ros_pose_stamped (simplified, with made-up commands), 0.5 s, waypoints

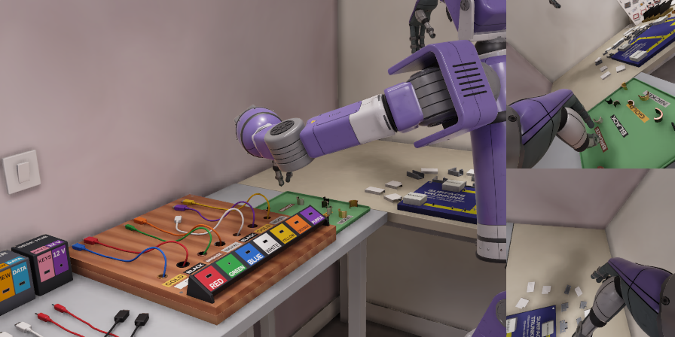R 562 -368 437, -44 18 -88, 83 -29 -47, 96, tips 15 -12 123, 21 106 124, 4 106 125, -13 107 122. L 575 171 104, 1 -6 -100, -29 96 -6, 5, tips 15 -33 124, 16 -61 125, 6 -44 74, -10 -40 66. Base. Camera -763 1141 645, 80 -52 -29, -55 -83 -5
right_pose: {position: {x: 0.5618, y: -0.3685, z: 0.4371}, orientation: {x: -0.793, y: -0.557, z: 0.132, w: 0.205}}
right_gripper: {position: 0.0960}
right_thumb: {thumb_x: 0.0150, thumb_y: -0.0121, thumb_z: 0.1230}
right_index: {index_x: 0.0211, index_y: 0.1057, index_z: 0.1242}
right_middle: {middle_x: 0.0040, middle_y: 0.1063, middle_z: 0.1253}
right_ring: {ring_x: -0.0125, ring_y: 0.1067, ring_z: 0.1216}
left_pose: {position: {x: 0.5747, y: 0.1710, z: 0.1044}, orientation: {x: -0.147, y: 0.989, z: -0.029, w: 0.001}}
left_gripper: {position: 0.0049}
left_thumb: {thumb_x: 0.0150, thumb_y: -0.0325, thumb_z: 0.1243}
left_index: {index_x: 0.0156, index_y: -0.0609, index_z: 0.1251}
left_middle: {middle_x: 0.0065, middle_y: -0.0439, middle_z: 0.0739}
left_ring: {ring_x: -0.0102, ring_y: -0.0403, ring_z: 0.0661}
base: {forward: 0.0000, left: 0.0000, turn_left: 0.000}

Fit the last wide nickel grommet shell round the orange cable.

right_pose: {position: {x: 0.5617, y: -0.3683, z: 0.4371}, orientation: {x: -0.793, y: -0.557, z: 0.132, w: 0.206}}
right_thumb: {thumb_x: 0.0149, thumb_y: -0.0120, thumb_z: 0.1231}
left_pose: {position: {x: 0.5998, y: 0.1059, z: 0.0504}, orientation: {x: -0.098, y: 0.993, z: -0.070, w: 0.007}}
left_gripper: {position: 0.0051}
left_thumb: {thumb_x: 0.0149, thumb_y: -0.0326, thumb_z: 0.1243}
left_index: {index_x: 0.0155, index_y: -0.0611, index_z: 0.1251}
left_middle: {middle_x: 0.0065, middle_y: -0.0438, middle_z: 0.0740}
left_ring: {ring_x: -0.0104, ring_y: -0.0403, ring_z: 0.0662}
base: {forward: 0.0002, left: 0.0001, turn_left: 0.000}
